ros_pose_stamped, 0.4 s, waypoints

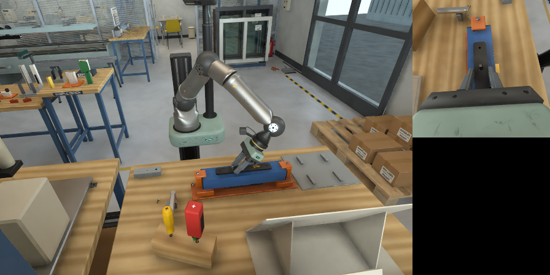R 529 181 99, 1 -62 -79, -100 -1 0, 33. Base. Camera 1235 -1 716, -83 8 -54, 12 99 -4
pose: {position: {x: 0.5293, y: 0.1807, z: 0.0989}, orientation: {x: 0.672, y: -0.665, z: 0.232, w: 0.229}}
gripper: {position: 0.0333}
base: {forward: 0.0000, left: 0.0000, turn_left: 0.000}

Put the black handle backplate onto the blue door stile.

pose: {position: {x: 0.5294, y: 0.1809, z: 0.0965}, orientation: {x: 0.673, y: -0.666, z: 0.230, w: 0.225}}
gripper: {position: 0.0483}
